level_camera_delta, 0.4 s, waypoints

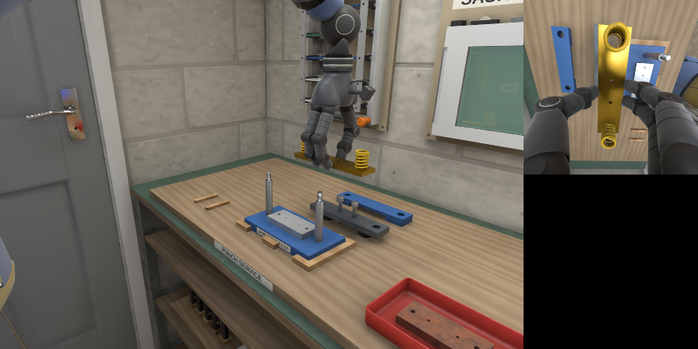R 150 221 732, -2 100 -2, -79 -2 -62, 38, tips 0 -30 176, 15 30 178, -15 30 178. Camera 1170, -1 34 94, 100 2 0

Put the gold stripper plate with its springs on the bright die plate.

R414492452499500502485t500527489i500478493m500478493
